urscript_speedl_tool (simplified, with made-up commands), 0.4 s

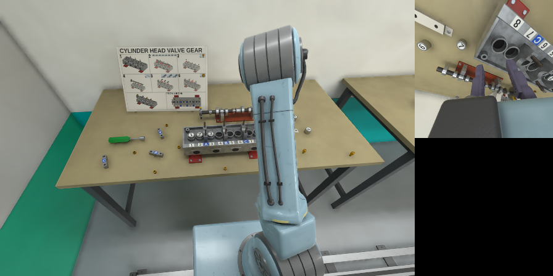R 243 521 561, 0 100 0, -68 0 -73, 36. Base. Camera 672, 0 76 64, 100 0 0

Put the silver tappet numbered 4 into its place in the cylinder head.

speedl(in_tool([0.124, -0.158, 0.060, -0.01, 0.00, 0.72]), a=5)
rq_move(126)
set_base([0.000, 0.000, 0.000])
